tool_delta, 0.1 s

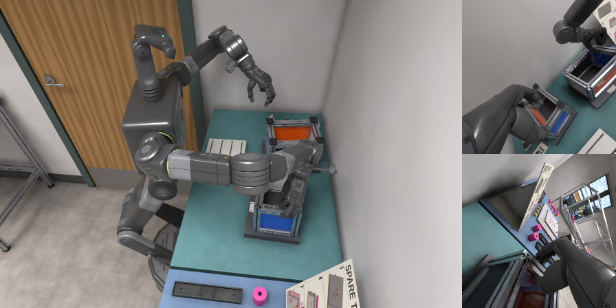R 163 876 601, -34 94 0, -18 -7 -98, 19, tips 15 29 124, 24 62 125, 6 63 126, -10 43 56, -22 41 51. L 93 691 992, 0 100 0, -93 0 38, 43, tips 15 -17 125, 24 -76 125, 7 -76 125, -10 -41 66, -21 -40 60. Base. Camera 1904, -2 70 71, 100 3 0

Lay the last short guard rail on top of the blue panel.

R502500505500500500485t503524492i497488496m499487495r500500500l500500500 L500500500500500500501t500500500i500500500l500500500 B500500500
